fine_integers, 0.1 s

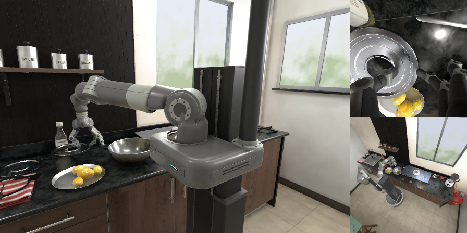R 279 -719 932, -2 0 -100, -98 18 2, 44, tips 0 -38 171, 30 97 175, 0 29 173, -30 97 175. Base. Camera 429 485 1346, -55 -81 -21, -83 56 1
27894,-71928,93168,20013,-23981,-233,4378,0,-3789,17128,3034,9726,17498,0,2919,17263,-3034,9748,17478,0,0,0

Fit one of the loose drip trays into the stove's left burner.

24338,-71568,97047,20021,-23987,-315,2886,0,-1690,16429,3034,9569,17552,0,119,15963,-3034,9564,17545,7,0,-3
